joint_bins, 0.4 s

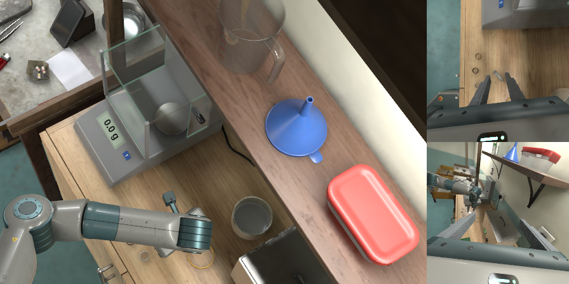R joints 53 28 -24 125 -109 76 -2, 605 -38 401, 45 81 -37, 89 -43 14, 128. L joints 54 47 -57 96 -128 111 134, 599 431 47, -4 35 -94, 99 12 0, 42. Torso joints 724. Camera 340 70 1720, 27 27 -92, 84 -53 9

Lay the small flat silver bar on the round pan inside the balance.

128 128 128 128 128 128 128 255 137 131 105 121 135 113 137 84 128
